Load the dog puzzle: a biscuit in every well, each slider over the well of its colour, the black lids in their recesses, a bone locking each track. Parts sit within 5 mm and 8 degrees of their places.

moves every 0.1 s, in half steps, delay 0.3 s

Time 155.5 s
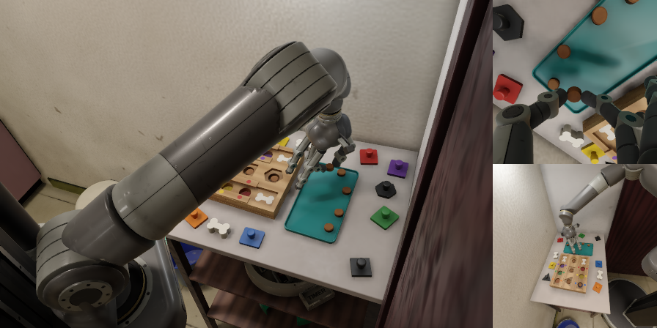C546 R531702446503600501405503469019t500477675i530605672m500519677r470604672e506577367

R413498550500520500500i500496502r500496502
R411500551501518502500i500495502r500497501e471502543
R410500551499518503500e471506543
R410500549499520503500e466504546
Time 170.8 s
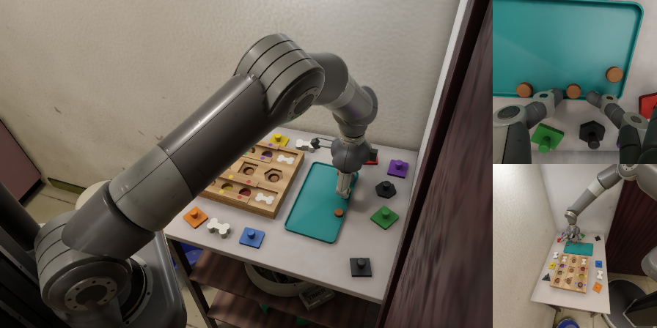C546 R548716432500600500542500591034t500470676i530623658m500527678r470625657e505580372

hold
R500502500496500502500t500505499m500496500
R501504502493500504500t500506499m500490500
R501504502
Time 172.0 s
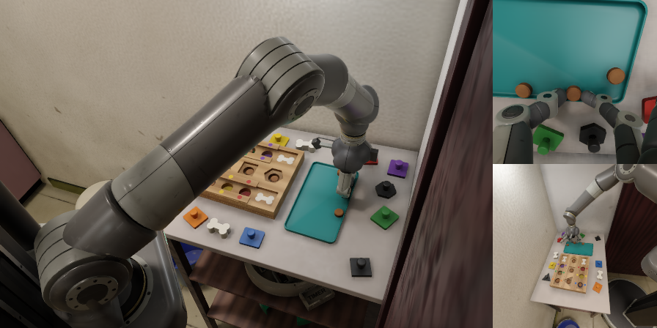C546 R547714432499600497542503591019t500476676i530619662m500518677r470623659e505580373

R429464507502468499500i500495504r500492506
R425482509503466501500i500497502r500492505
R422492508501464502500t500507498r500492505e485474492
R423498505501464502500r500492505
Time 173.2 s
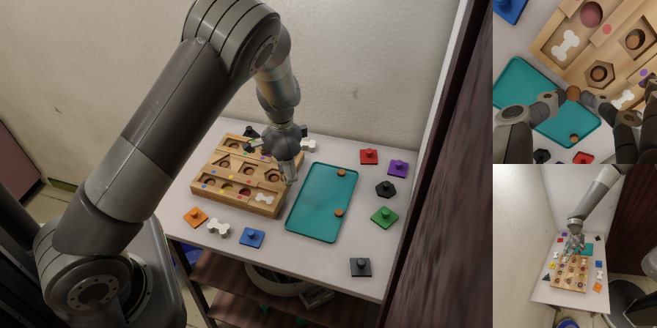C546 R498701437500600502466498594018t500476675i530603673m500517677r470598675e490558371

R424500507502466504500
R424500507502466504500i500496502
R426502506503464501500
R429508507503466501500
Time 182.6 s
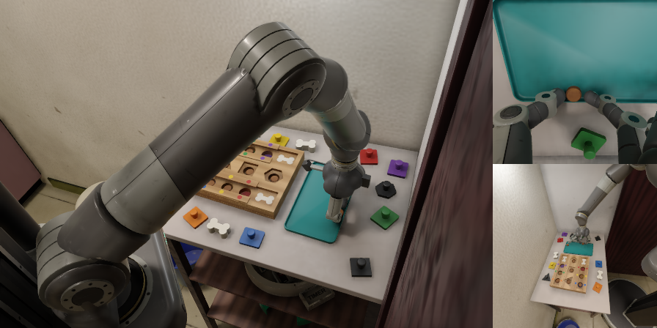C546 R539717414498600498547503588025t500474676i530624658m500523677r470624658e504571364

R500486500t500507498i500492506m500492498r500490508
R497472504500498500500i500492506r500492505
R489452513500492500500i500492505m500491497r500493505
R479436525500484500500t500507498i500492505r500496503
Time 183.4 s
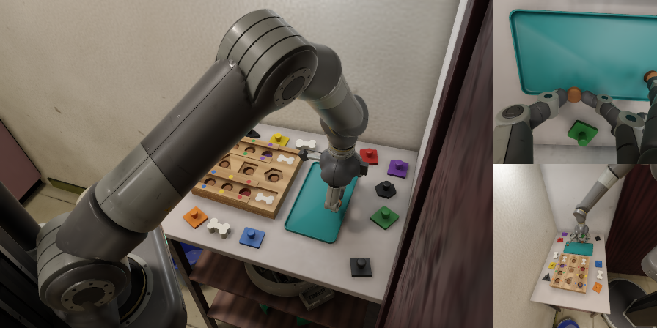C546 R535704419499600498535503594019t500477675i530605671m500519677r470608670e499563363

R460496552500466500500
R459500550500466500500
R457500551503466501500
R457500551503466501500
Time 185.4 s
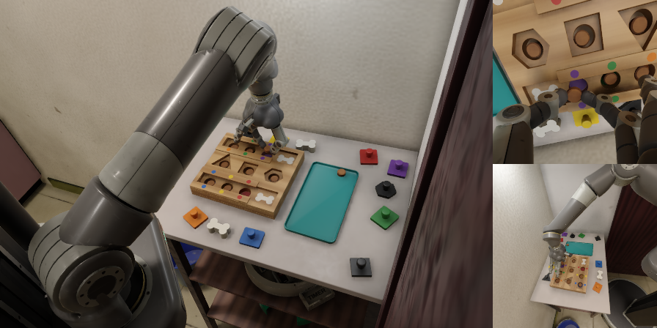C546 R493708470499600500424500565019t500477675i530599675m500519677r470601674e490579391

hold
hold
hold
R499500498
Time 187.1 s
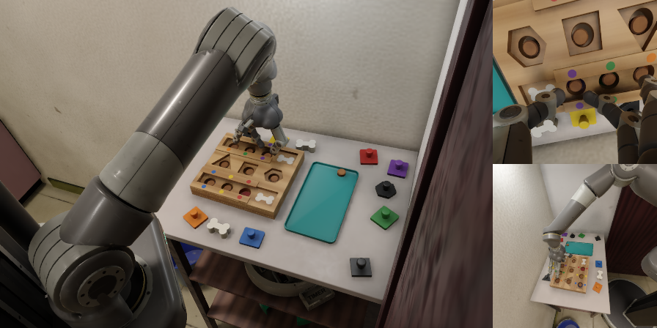C546 R496704468500600500427500568029t500472676i530602674m500524677r470604673e490576389

R582498467498534501500i500511491r500506495
R583500468500534500500r500506495
R582500467500536500500
R584502466500536500500i500505496r500505496
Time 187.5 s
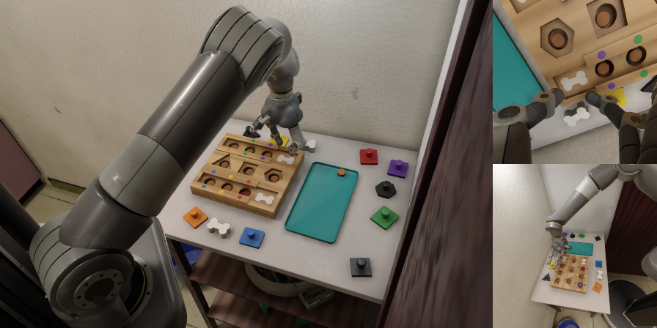C546 R514701461500600500446500584032t500471676i530619662m500527677r470615665e495575383

R582506467500534500500r500505496
R582512467500534500500r500505496
R575528471500530500500i500504496r500505496
R562542475499526498500r500504496e526544493
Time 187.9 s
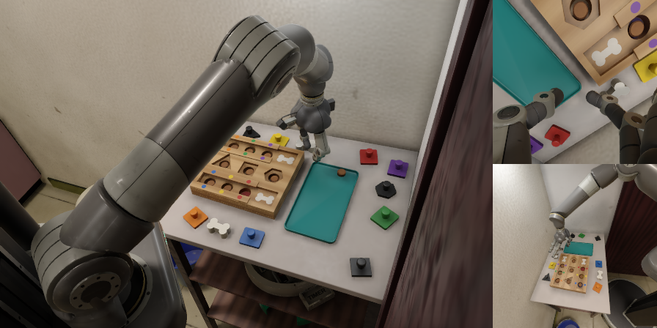C546 R530702455499600500469500595033t500471676i530620661m500527677r470618663e500578379

R540542485501516497500i500503497e519536497
R515532494502506499500i500504496r500504497e509522500
R502516499i500503497r500503497
Ri500505496r500504496
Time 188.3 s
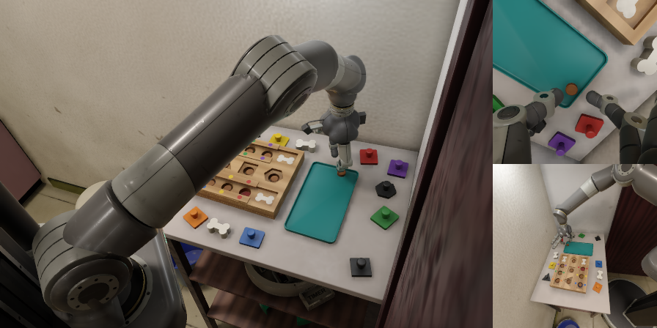C546 R547710449499600500491500600033t500471676i530621660m500527677r470621660e505586377

Rr500502498
Ri500504496r500501499
Ri500501499
hold
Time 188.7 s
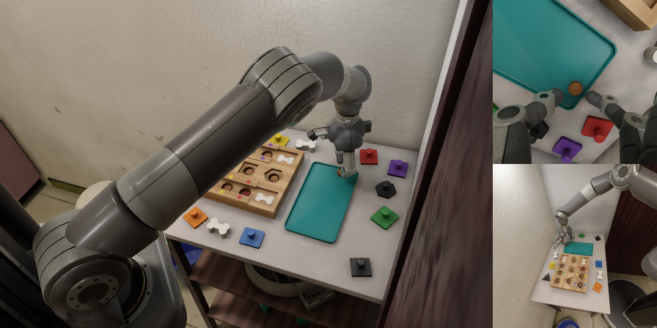C546 R547712449500600500491500600033t500471676i530624658m500527677r470624657e505588378

R500504500
R499508498
R499510498
R500508500
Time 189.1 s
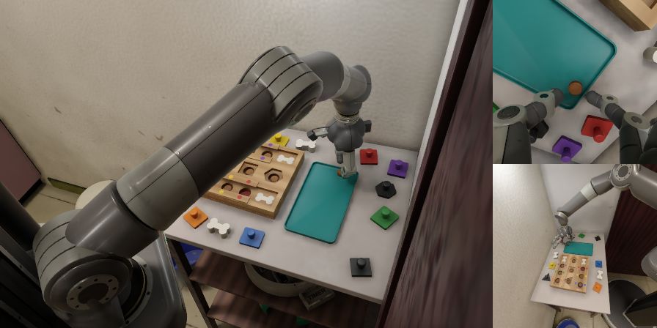C546 R547712449500600500491500600033t500471676i530625656m500527677r470625657e505588378

R500506496
R501502486
R502500474
R502498462
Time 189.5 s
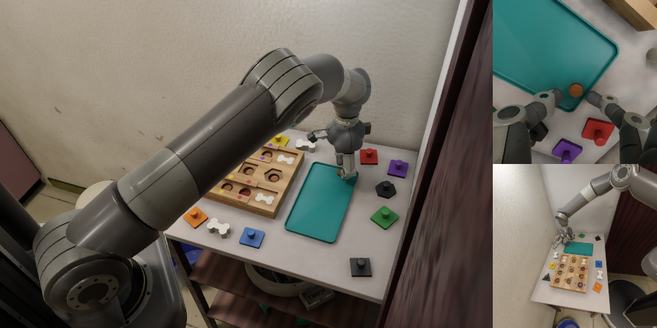C546 R547714448500600500491500600033t500471676i530625657m500527677r470625657e506589378

R503498464
R502500474
R502500495
R499498514
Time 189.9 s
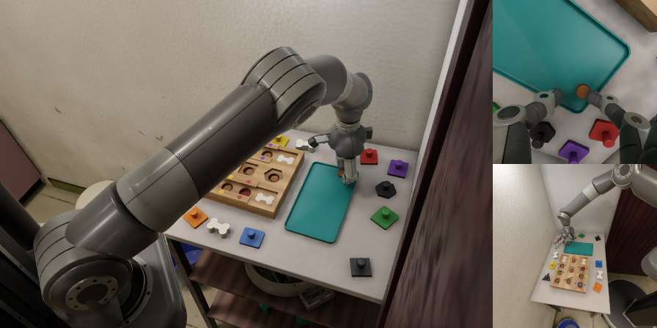C546 R547714441500600500491500600033t500471676i530625657m500527677r470625657e507585373

R496498523
hold
hold
hold
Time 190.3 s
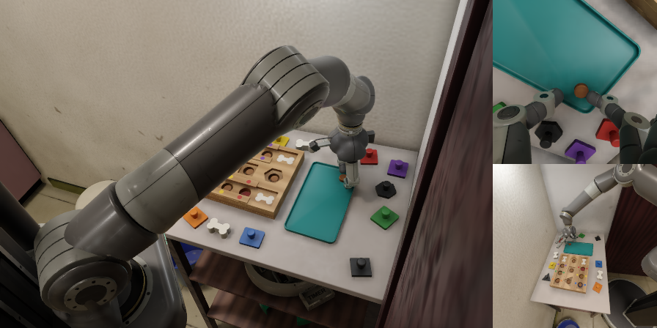C546 R547714442500600500491500600033t500471676i530625657m500527677r470625657e507586374

hold
R501508502
R502514504
R501514502
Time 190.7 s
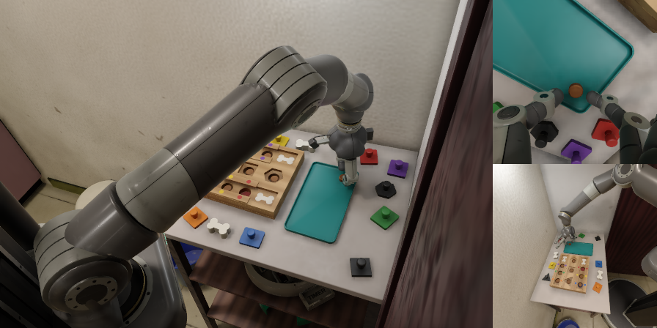C546 R547714443500600500491500600033t500471676i530625657m500527677r470625657e507586374

R500508500
hold
R500500500
hold
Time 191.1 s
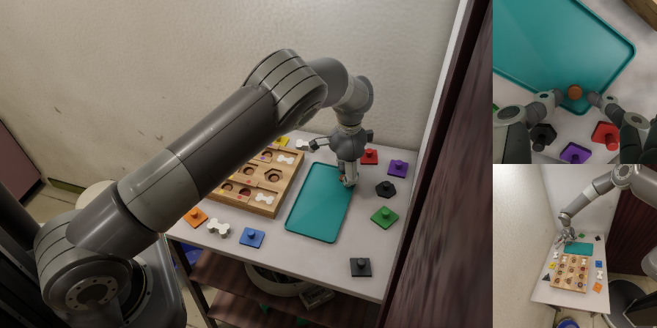C546 R547717443500600500491500600033t500471676i530625657m500527677r470625657e507588375

hold
R500502500497500499500t500508500m500493500
R500504500493500499500t500501500m500499500
Rt500504499i500496503m500495499r500497503
R498502501497500499500t500506498i500493506m500490497r500493506
Rt500508498i500493506m500489497r500493506
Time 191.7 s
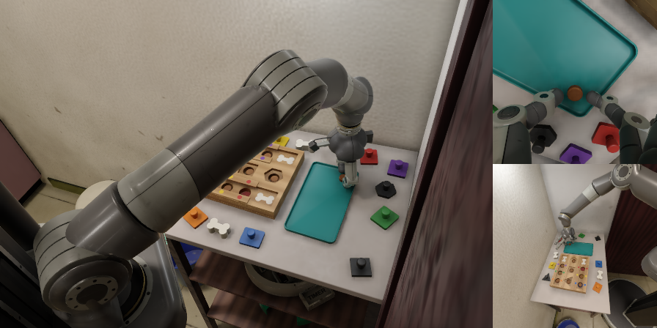C546 R547717443500600498491502600026t500474676i530625657m500524677r470625657e506589377

R500496500i500492506r500492506
R500486500t500506499i500492506r500492506
R495472498500498500500i500492506r500492506
R482452496501494502500i500492505m500493498r500492505
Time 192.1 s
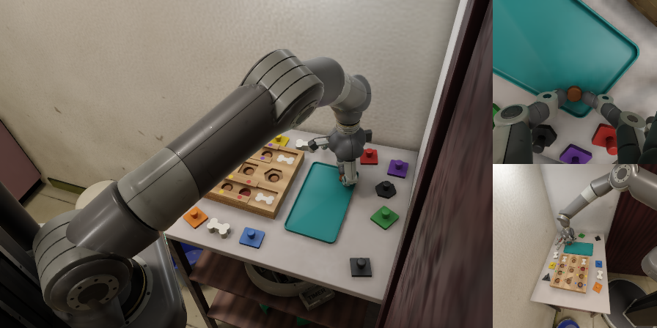C546 R547717444500600496491504600019t500477675i530618663m500519676r470618663e506589378

R465440494503488501500t500506498i500492505m500492498r500492505
R441444491504480500500i500492505r500492505
R418460488504472503500i500492505r500492505
R406478487504468503500i500492504r500492504
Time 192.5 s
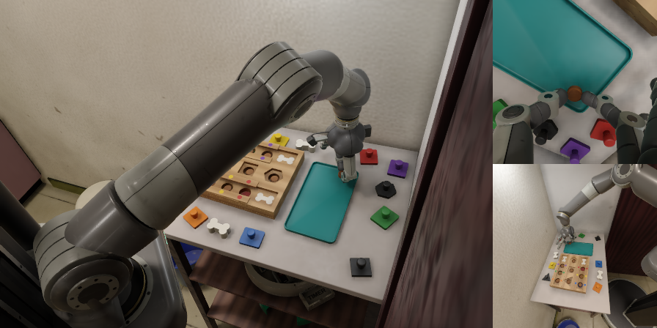C546 R543707443500600498486502599019t500478675i530607670m500519676r470608670e504580375

R402492487504468503500e483456477
R401498486504466503500
R403500485505466504500t500506498i500496501m500491498r500496502
R401500486505468504500
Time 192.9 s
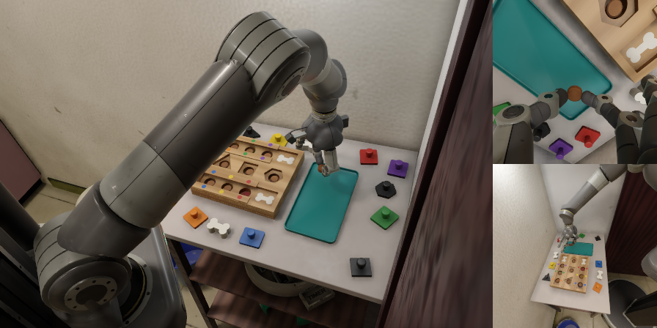C546 R526702441500600501466499594018t500478675i530599674m500519676r470599674e499567369

R401500486505468504500
R400500488505466504500
R405502488503466505500t500507498
R411510487503470505500
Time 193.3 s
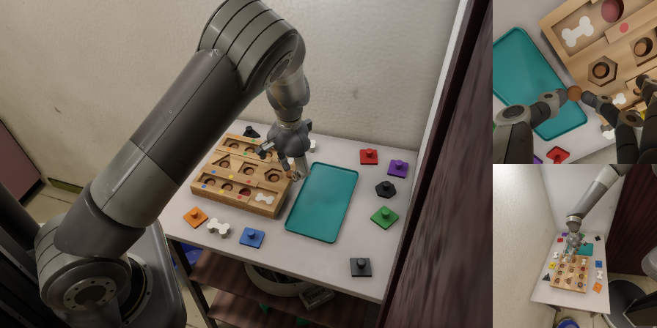C546 R504701437497600504443495582018t500478675i530594676m500519677r470595676e494560367

R424516489503474505500
R448526492502482504500t500507498m500490496
R469532497501490502500
R486528499
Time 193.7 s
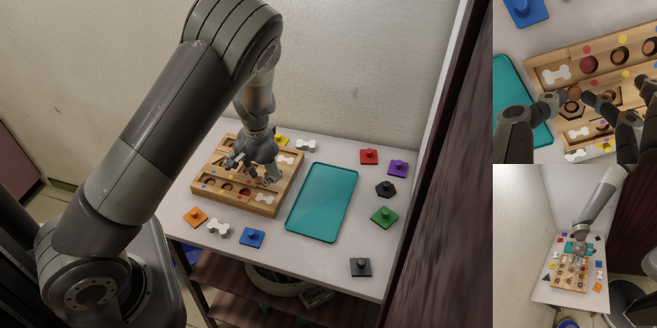C546 R481703434493600506424490564018t500478675i530594676m500519677r470595677e491557369

R497518499
R502508499
R502502499
hold
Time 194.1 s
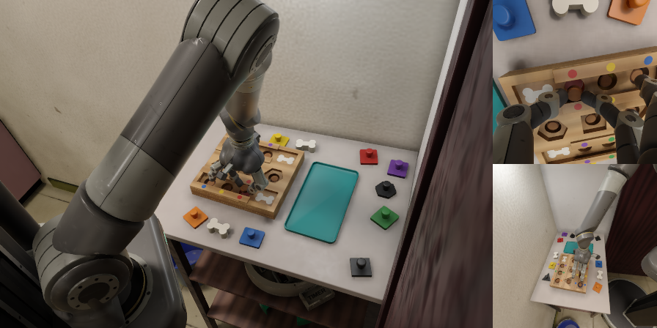C546 R476709434492599506421490560018t500478675i530594676m500519677r470595677e491560373

hold
R500500500t500504499m500495498
Rt500499500m500499500
R500500500500498500500t500498500m500501500
R500494500t500497500m500503500
R501482497t500496500m500504500
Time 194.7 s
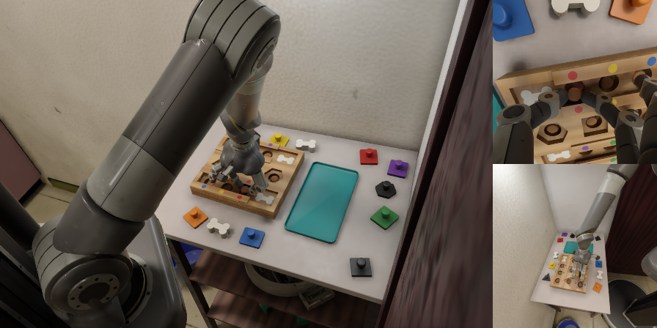C546 R477710434492599506421490560020t500477676i530594676m500520677r470595677e491561373

R501470490t500496500i500509496m500505500r500509496
R505466459500492500500t500496500i500519490m500505500r500517491
R509470425500484500500i500518490r500517490
R509482404501482502500i500516490m500502501r500515490e508470427
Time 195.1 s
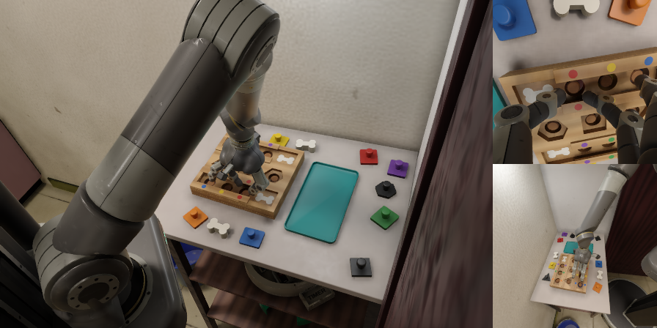C546 R477705432492599506420490559028t500473676i530598674m500524677r470599675e491558370

R510496397500482500500i500513490r500513491e510478431
R510512401498482501500i500511492r500512491e509486445
R509522413498484501500i500508494r500508493e508494461
R507526442498488501500
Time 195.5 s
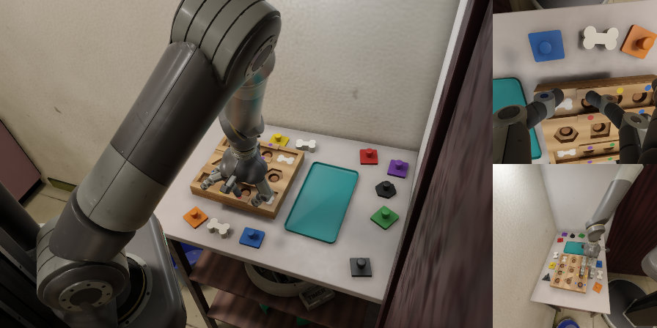C546 R479702413491599506413489549033t500471676i530617663m500527678r470616664e492551355

R503526471
R500518491
Rr500501499
hold
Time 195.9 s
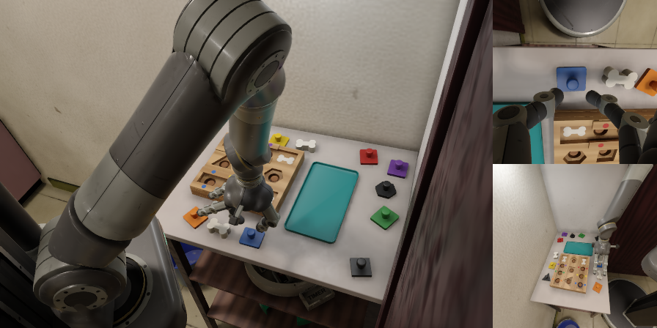C546 R480707400490599505409489541033t500471676i530624657m500527678r470624658e494551350

hold
R500516500500498500500
R500530500
R501528502
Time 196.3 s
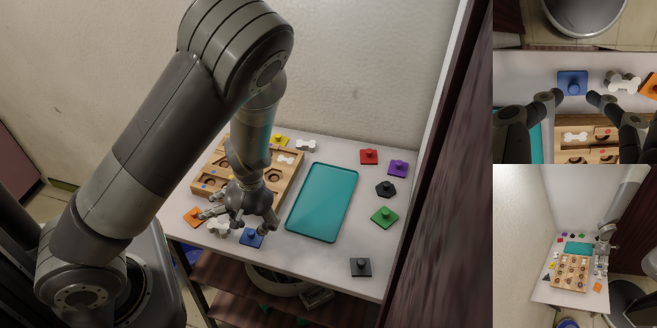C546 R480708399490599504409489541033t500471676i530624657m500527678r470625657e494552351

R500520500
R499510498
hold
R500500500
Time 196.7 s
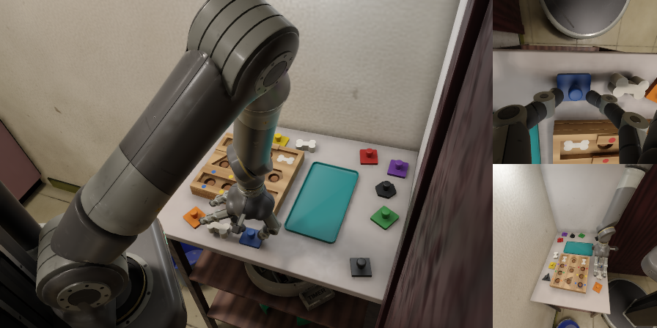C546 R480714400490599504409489540033t500471676i530624657m500527678r470625657e496555356

hold
Rt500504500m500495500
Rt500512500m500488500
R500502500t500509500m500492500
Rt500504499i500499500m500493498r500499501
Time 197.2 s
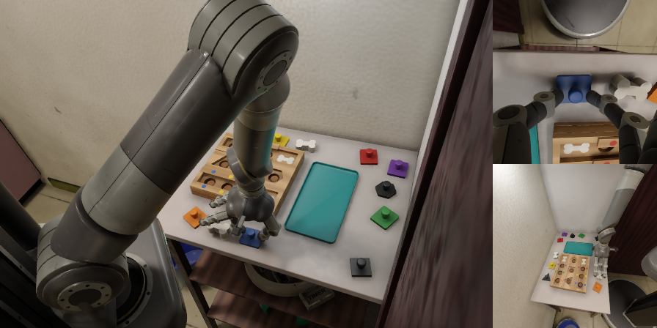C546 R480714400490599504409489540032t500471676i530624657m500526678r470625657e496555357

R500500500t500507497i500496503m500487494r500494505
Rt500512495i500493506m500479491r500493506
R500496500t500513495i500492506m500479491r500492506
R501484502t500514495i500492506m500480492r500492506
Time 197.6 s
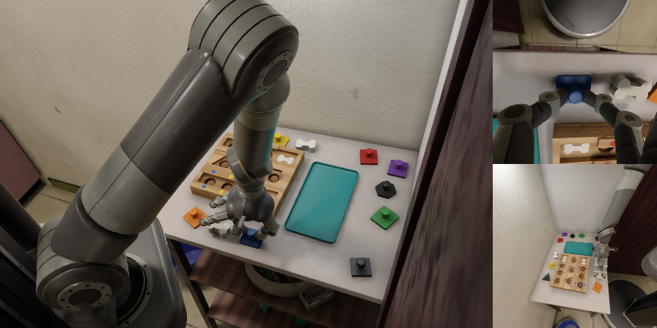C546 R480714400490599504409489540018t500478676i530622659m500519678r470623658e496556357

R503472505i500492506r500492506
R507454521500502500500i500492505r500492505
R516440542i500492505r500492505
R523452567499504498500i500492505r500492505
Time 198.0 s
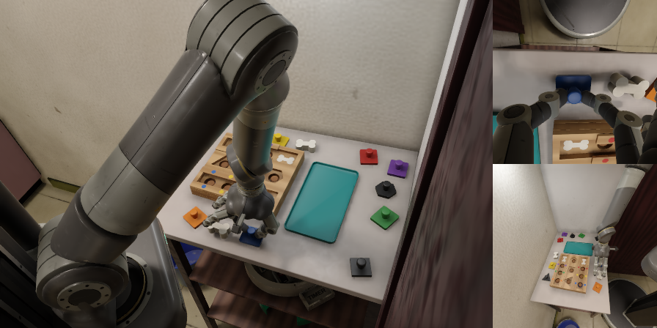C546 R481710401490599504409489540016t500479675i530613666m500518677r470613666e495554354

R532472587499508498500i500492505r500492505
R532490592500508500500i500492505r500492505
R529502582500506500500i500492504r500491504
R519512556
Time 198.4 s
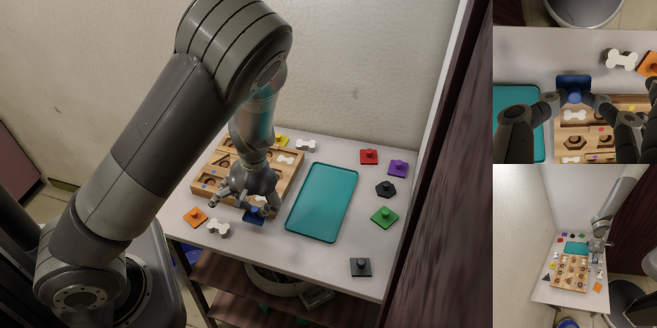C546 R485701414491600504410491543016t500479675i530604672m500518677r470604671e494552353

R509516529
R504510511i500497501r500498501
hold
hold
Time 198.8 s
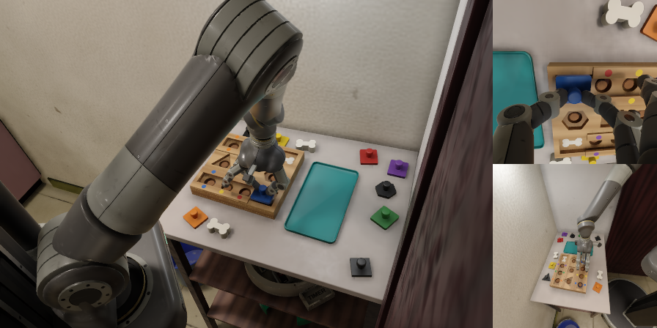C546 R490703427491600504412491546016t500479675i530596676m500518677r470595676e497559360

hold
R500504500501502497500
R499508498500502496500
R497514499
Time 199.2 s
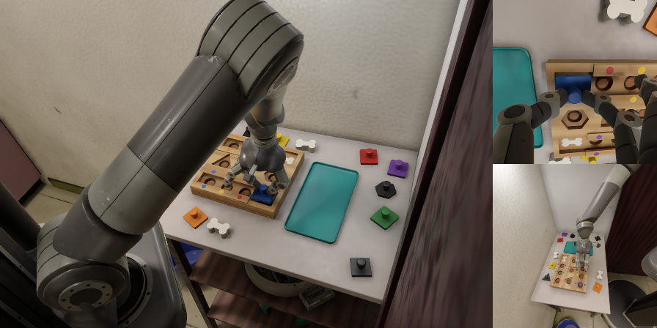C546 R490703428491600504411491546016t500479675i530594676m500518677r470594676e497559360

R498518501
R500516500
R501512502
R498512505
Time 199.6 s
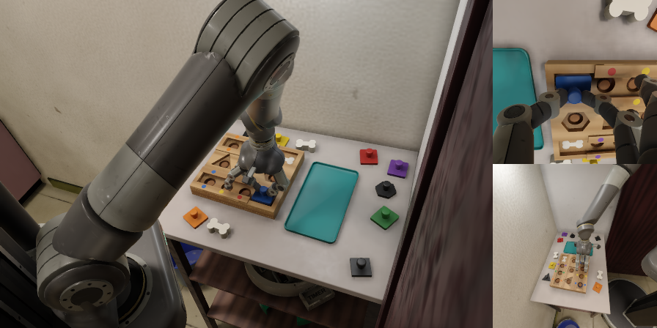C546 R490706427493600504412492546016t500479675i530594676m500518677r470594676e497560363

R494506506
R485500506
R480502509
hold
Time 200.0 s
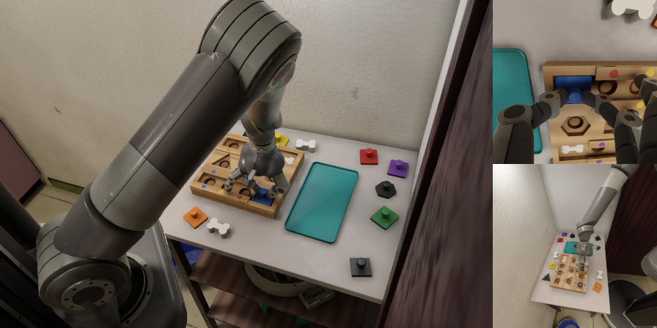C546 R489708428493600504412492546016t500479675i530594676m500518677r470594676e497561364

hold
hold
R489502504
R474500512
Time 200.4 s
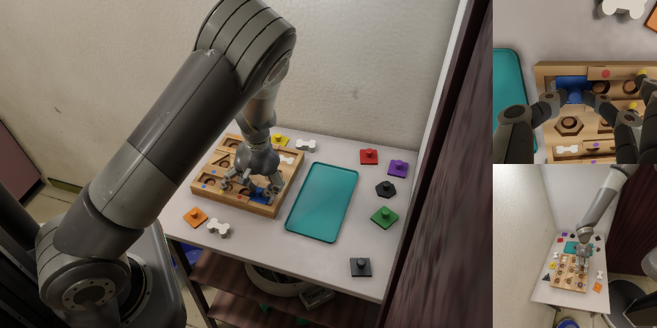C546 R487708429494600504412492546016t500479675i530594676m500518677r470594676e496561366

R455500522
R438502529
R426502536
R421502539
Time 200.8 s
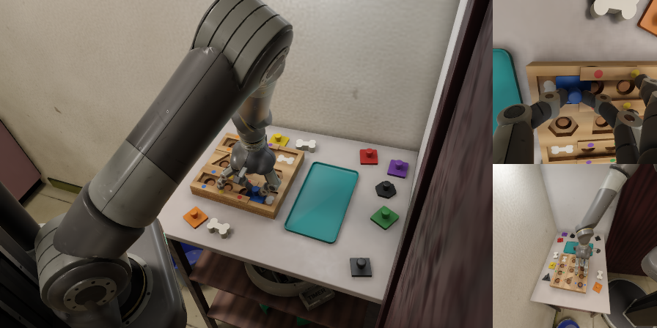C546 R479708433493600504412492546016t500479675i530594676m500518677r470594676e494560369

R418502538
R420500537
R430502534
R440502528501500502500
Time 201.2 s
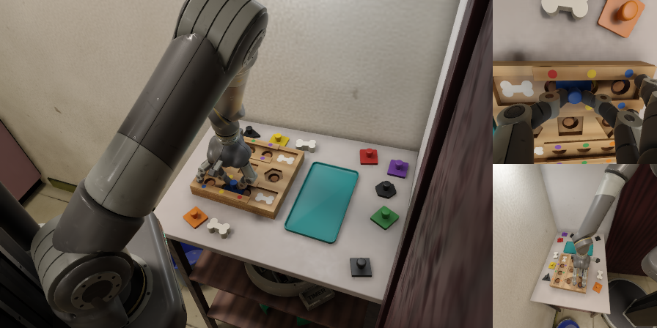C546 R462708441494600504412493546016t500479675i530594676m500518677r470594676e485560380

R459500520
R477502512
R489502506
Re508504498
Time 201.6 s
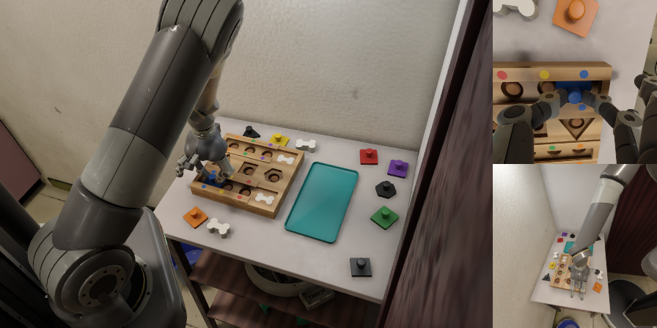C546 R450708446493600504412492546016t500479675i530594676m500518677r470594676e479561387

hold
hold
Rt500510496m500486495
Rt500503499m500495499
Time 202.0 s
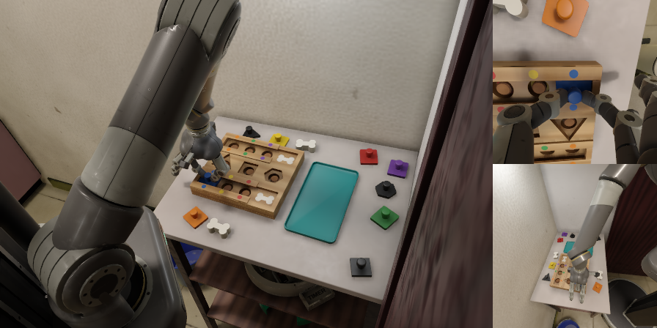C546 R449708447493600504412492546016t500479675i530594676m500518677r470594676e479562387

Rt500499500m500501500
R501498497t500498500m500502500
R500488496t500497500m500503500
R496478489500502500500t500496500m500504500
R488470466501510502500t500494500i500514493m500506500r500514493
R481470440501520502500i500520489r500520489
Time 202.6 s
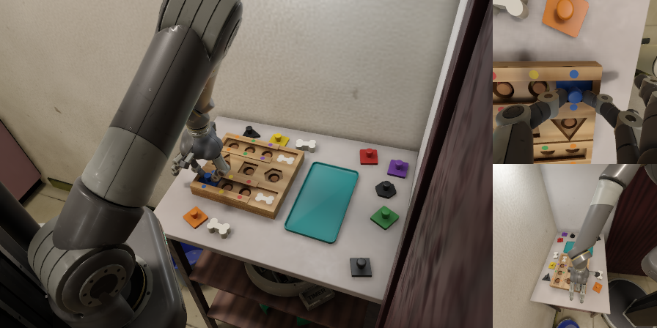C546 R449707446493600504412492546021t500477675i530594676m500520678r470594676e479561387

R475480420501524502500i500522486m500504500r500522486
R469496414501524502500i500516489r500516489
R472516420499524503500i500512491r500512491
R477528433499520503500i500508494r500508494
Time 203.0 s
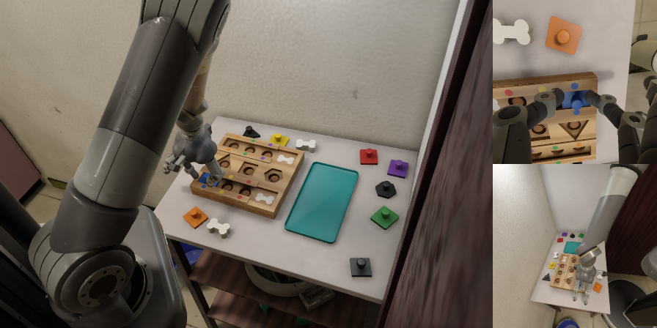C546 R445701434493600506419490557031t500471675i530611667m500526678r470612667e475551379

R486530458498512501500
R494526481500506500500
R500516496500502500500i500501499
hold
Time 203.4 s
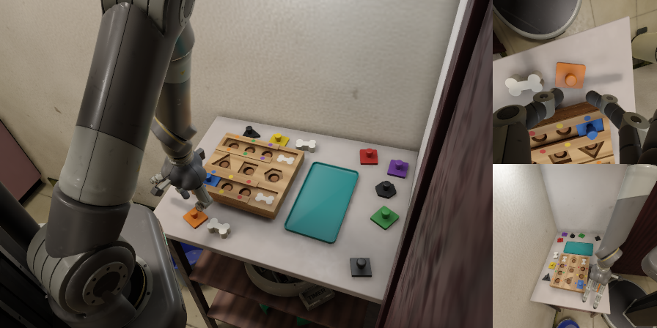C546 R440706420492599507428489569033t500471675i530624658m500527678r470624657e465546381

R500500500
hold
R498502501
R500516500
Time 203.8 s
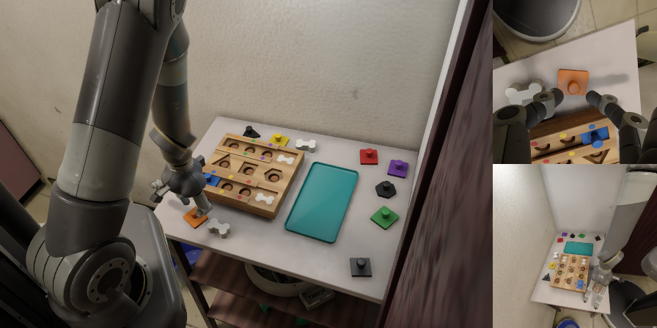C546 R440708419492599507429489569033t500471675i530624658m500527678r470624657e463547383

R502530499
R501528502
R500520500
hold
